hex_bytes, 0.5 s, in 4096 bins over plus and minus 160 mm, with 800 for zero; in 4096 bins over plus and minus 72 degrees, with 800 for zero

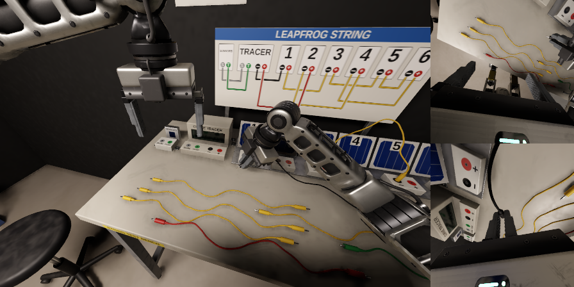R 97 352 360, -29 93 22, 30 31 -90, 11. L -93 164 266, 0 100 0, 100 0 0, 110. Base. Head 0 37. Camera 440, 0 60 80, 100 0 0

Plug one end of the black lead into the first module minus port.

8B36C3775801A0652AFFF800800800800800800000800800800800800
